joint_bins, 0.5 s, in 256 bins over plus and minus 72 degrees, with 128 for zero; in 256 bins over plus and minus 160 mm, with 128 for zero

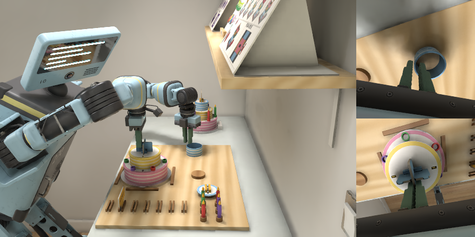R joints 148 10 -102 103 -63 79 87, 405 22 156, 0 0 -100, 0 -100 0, 3. L joints 120 40 -87 84 90 -93 -77, 585 258 74, 1 0 -100, 87 -50 0, 14. Torso joints 385. Base. Camera 628 -1207 676, -5 95 -32, 100 5 -2

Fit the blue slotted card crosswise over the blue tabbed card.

128 128 128 128 128 128 128 11 124 128 127 128 125 132 128 22 128 128 128 128
